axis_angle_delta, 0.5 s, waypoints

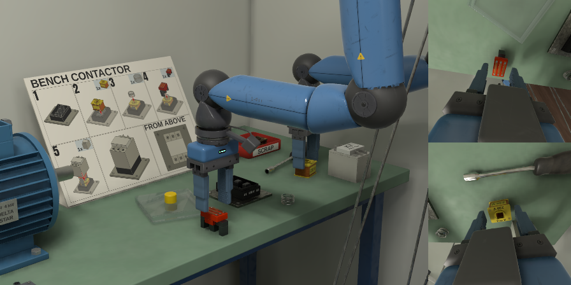R 398 -141 39, -1 0 -100, 17 -99 0, 64. L 332 254 64, 0 0 -100, -6 -100 0, 50. Base. Camera -527 1154 559, 66 -69 -29, -73 -69 -1

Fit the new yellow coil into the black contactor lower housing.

right position: -0.1 -0.1 -0.2; gripper: 4.1
left position: 0.0 0.0 0.0
base: 0.0 0.0 0.0
